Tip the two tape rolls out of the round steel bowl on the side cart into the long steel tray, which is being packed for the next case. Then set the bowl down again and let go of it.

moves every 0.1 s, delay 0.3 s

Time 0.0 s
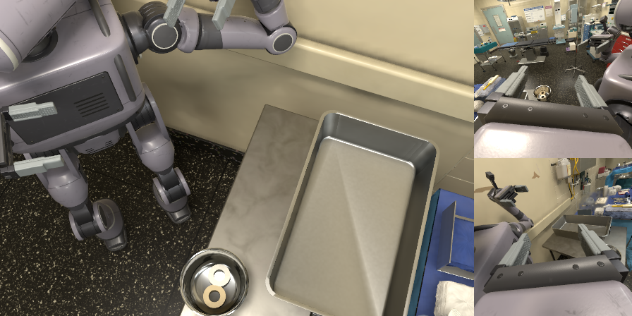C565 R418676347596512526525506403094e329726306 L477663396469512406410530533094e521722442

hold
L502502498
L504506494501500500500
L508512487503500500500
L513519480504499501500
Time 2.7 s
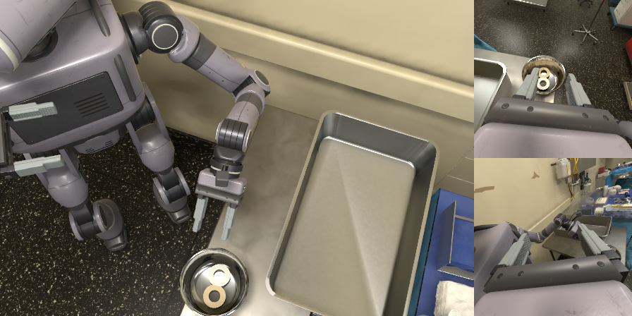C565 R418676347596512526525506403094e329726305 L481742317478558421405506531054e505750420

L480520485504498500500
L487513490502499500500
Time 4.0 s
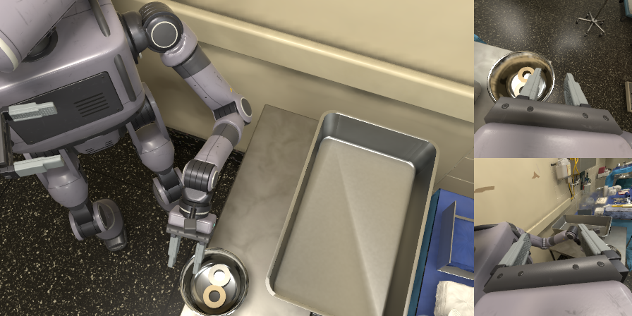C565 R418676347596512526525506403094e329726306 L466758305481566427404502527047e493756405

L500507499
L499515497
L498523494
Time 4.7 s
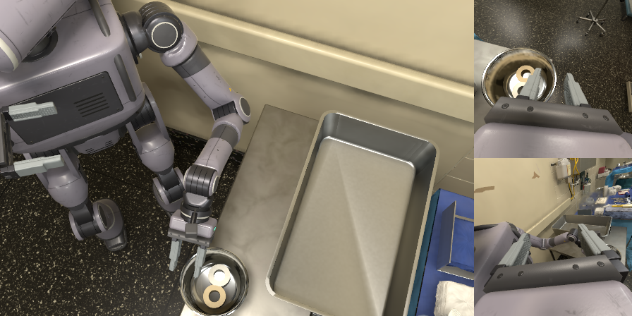C565 R418676347596512526525506403094e329726306 L466764303481566428404502527047e492758406

L499510497
L500504499
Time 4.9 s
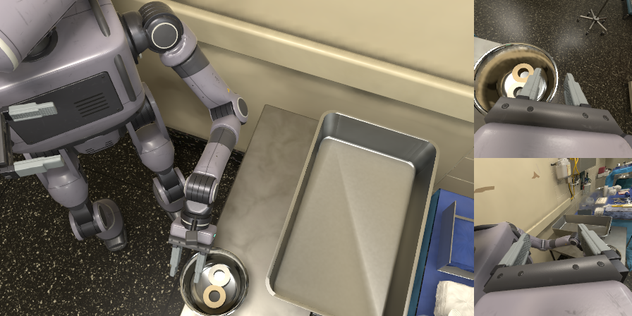C565 R418676347596512526525506403094e329726306 L466770301481566428404502527047e490759407

L500501500
hold
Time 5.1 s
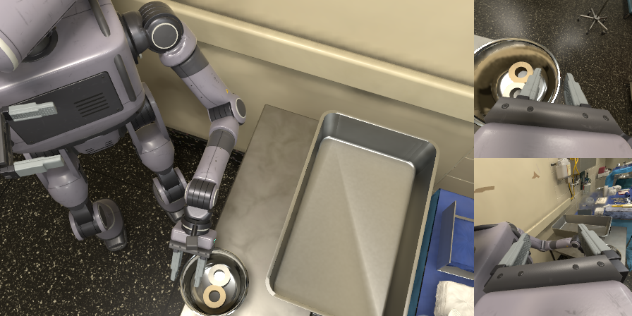C565 R418676347596512526525506403094e329726306 L466774300481566428404502527047e489759407

L500500500500500501460
L500500500500500501460
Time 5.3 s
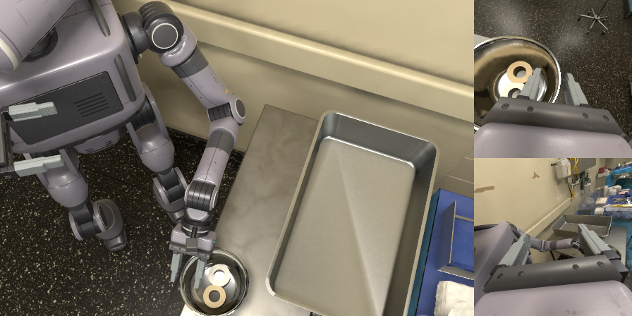C565 R418676347596512526525506403094e329726306 L465775300481566427404502527047e489760407

L500500500500500500460
L500500500
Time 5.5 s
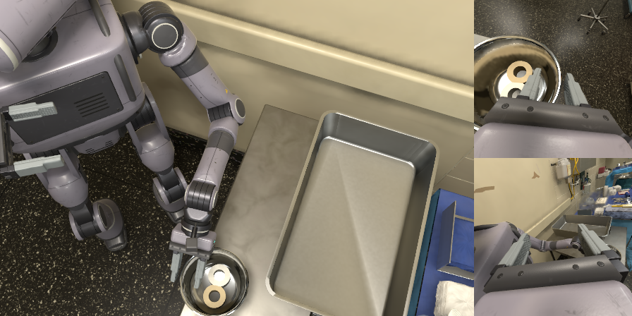C565 R418676347596512526525506403094e329726306 L465775300481566428404502527047e489760407

L500500500500500500477
hold
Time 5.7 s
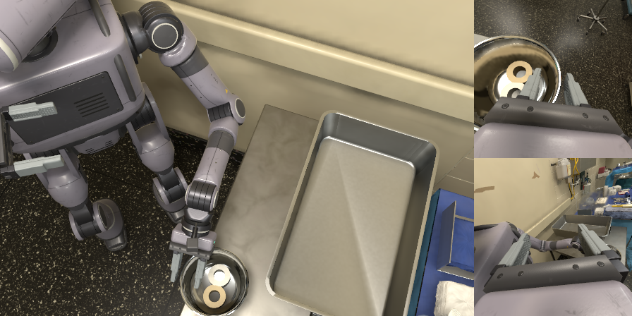C565 R418676347596512526525506403094e329726306 L465775300481566427404501527038e489760407

hold
L500501500500500500500
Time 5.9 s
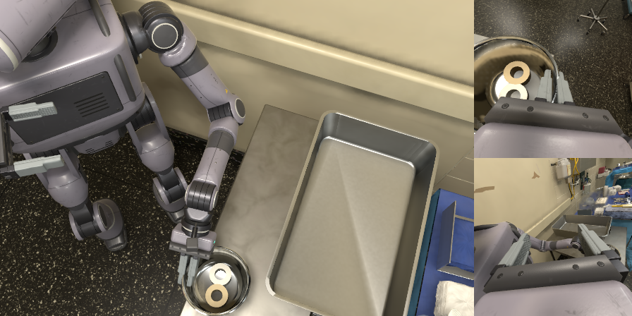C565 R418676347596512526525506403094e329726306 L465775300481566427404502527011e489760407

hold
hold
L500500500
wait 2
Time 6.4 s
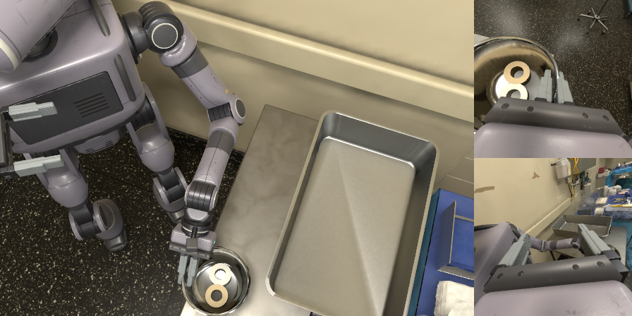C565 R418676347596512526525506403094e329726306 L465775300481567428404502527011e489759407

hold
L500495500
L500488500
L500475500
L500464500
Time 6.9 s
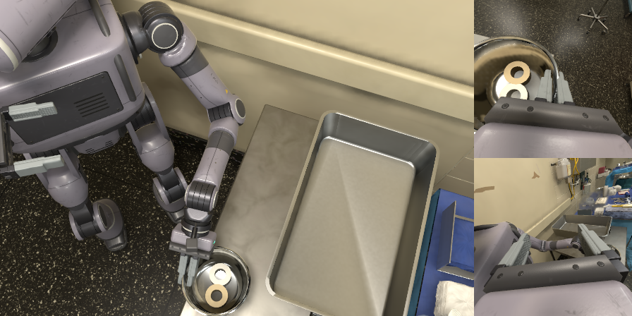C565 R418676347596512526525506403094e329726306 L465775300481567428404502527011e489759407

L500455500e505491482
L502451501e506489479
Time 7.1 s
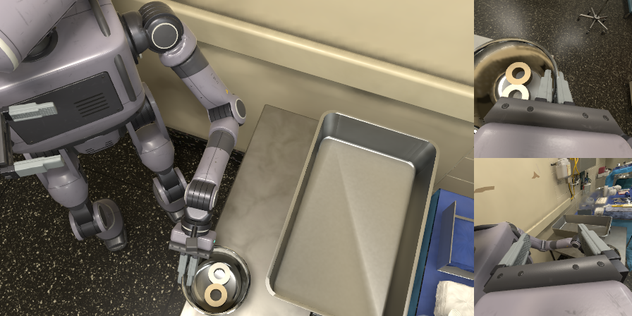C565 R418676347596512526525506403094e329726306 L465773300481567428404501527011e489759407

L509452505500500501500
L519457509500498504500
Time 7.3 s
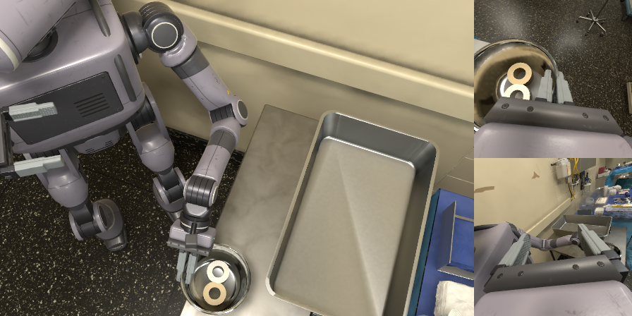C565 R418676347596512526525506403094e329726306 L465766300481566428404501527010e491757404

L531466513499497507500
L538474515499496508500
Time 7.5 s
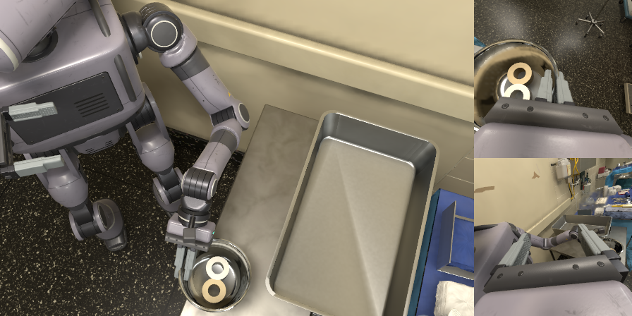C565 R418676347596512526525506403094e329726305 L466755300481566428404501527010e492755399

L542478516500495509500
L543481517500495509500e513494514
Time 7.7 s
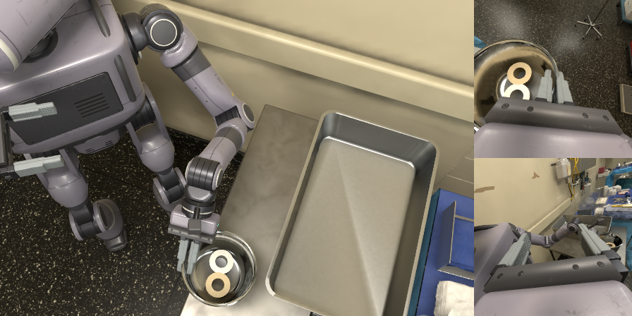C565 R418676347596512526525506403094e329726305 L470745302480566428403498525010e495752397

L544484517500495509500e510495515
L545486517500494510500e511494515
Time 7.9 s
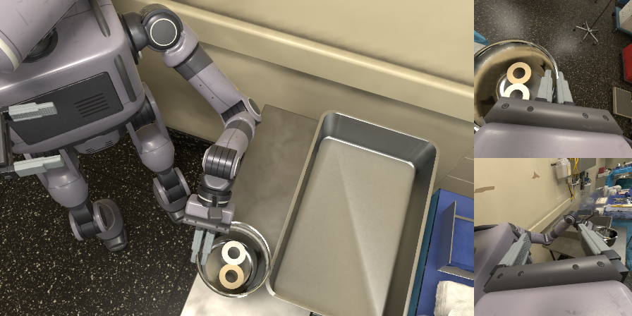C565 R418676347596512526525506403094e329726305 L478739305477564427403491522010e499750400

L545488517500494510500e511494514
L545489517500494510500e510493512
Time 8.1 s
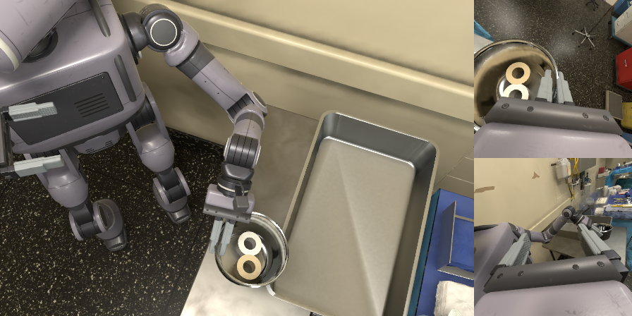C565 R418676347596512526525506403094e329726305 L488735309475562426403483518010e503748403

L546490517500494510500e510492510
L546491518500494510500e510491509
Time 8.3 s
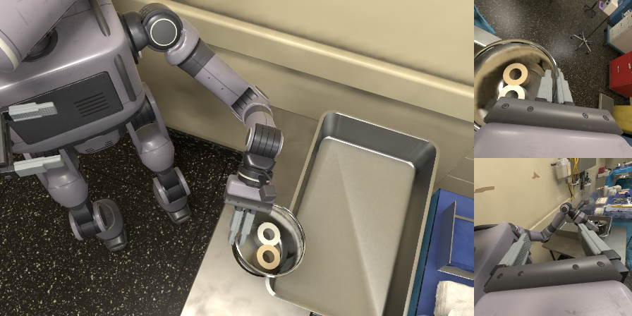C565 R418676347596512526525506403094e329726306 L498732313473560425404475514010e505747406

L546490517500494510500e510489506
L545490516501494511500e511487504
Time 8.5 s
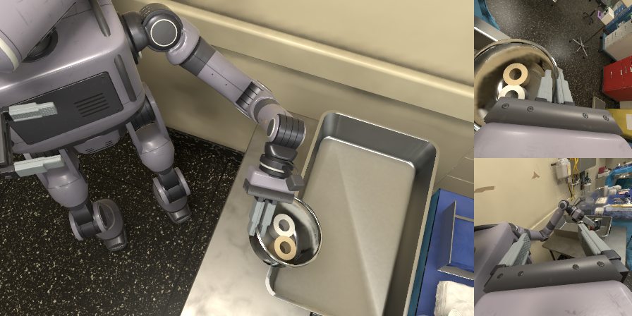C565 R418676347596512526525506403094e329726306 L508729316472558424406467510010e507745409

L543491516500494511500e511487503
L540491515500494510500e510487502
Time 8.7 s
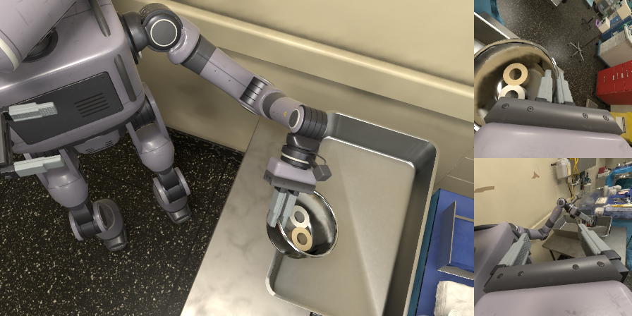C565 R418676347596512526525506403094e329726306 L518727320470556422409459506010e509744411

L530493511500495508500
L518496506500497505500
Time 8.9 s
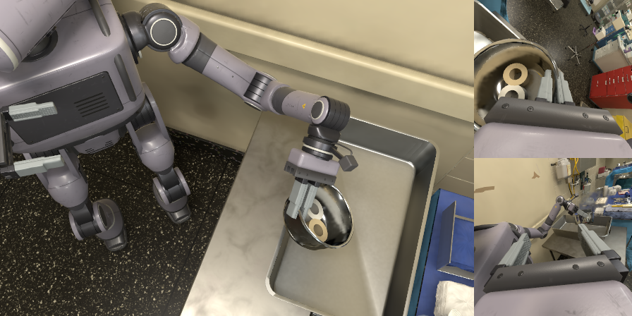C565 R418676347596512526525506403094e328726306 L528725324469553421413451501010e512741412

L509498502
hold
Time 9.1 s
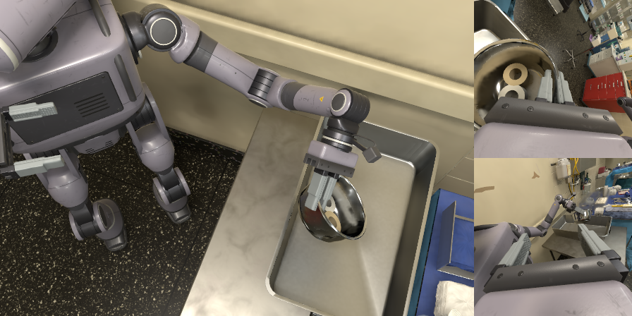C565 R418676347596512526525506403094e329726306 L537723327468551420417444498010e514738412

hold
hold
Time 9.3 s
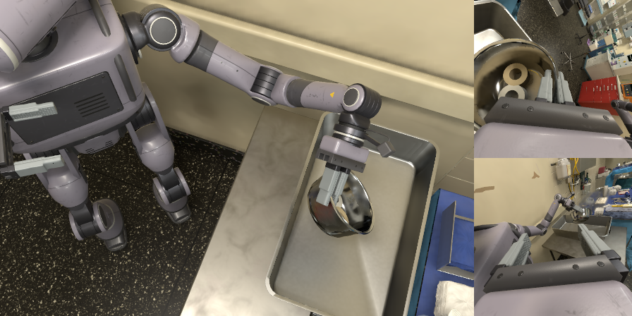C565 R418676347596512526525506403094e329726306 L542722329468549419420440496010e515736412

hold
L500500500500500500500
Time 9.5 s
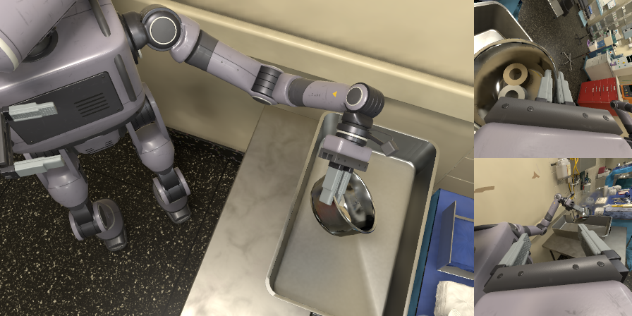C565 R418676347596512526525506403094e329726306 L543722329468549419420440495010e515736412

L499500500
L498499500
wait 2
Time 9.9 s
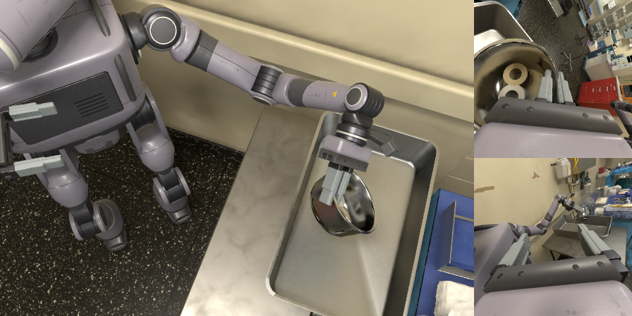C565 R418676347596512526525506403094e329726306 L543722329468549419420440495010e515736412

hold
L503498500500498503500
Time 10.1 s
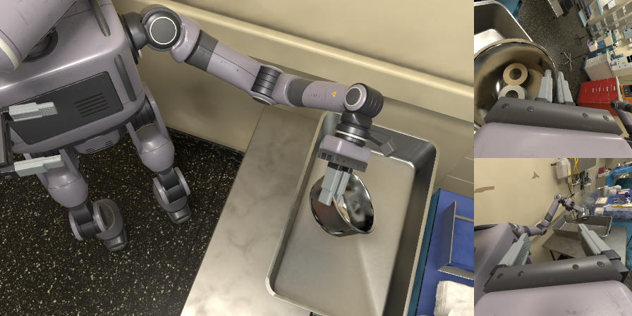C565 R418676347596512526525506403094e329726306 L542722329468549419420440495010e515736412

L506497499501496508500
L511497499501494512500
L515500500501493514500
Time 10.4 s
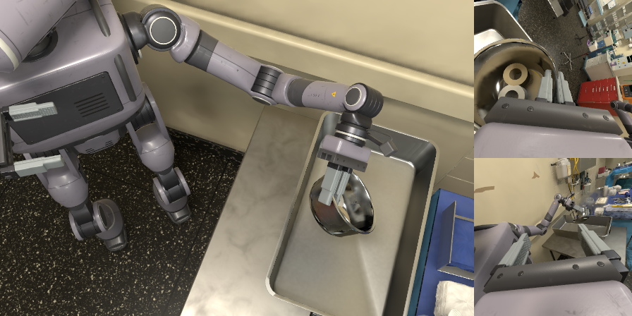C565 R418676347596512526525506403094e329726306 L542722329468549419420440495010e515736412

L519506502502492515500
L522511502502491515500
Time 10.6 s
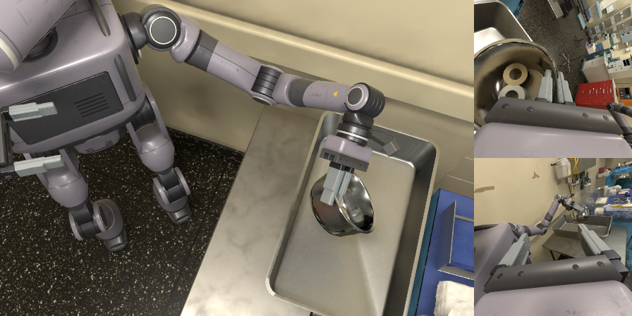C565 R418676347596512526525506403094e329726306 L543722329467548418424435492010e516735412

L523515503502490515500
L522518503502490516500
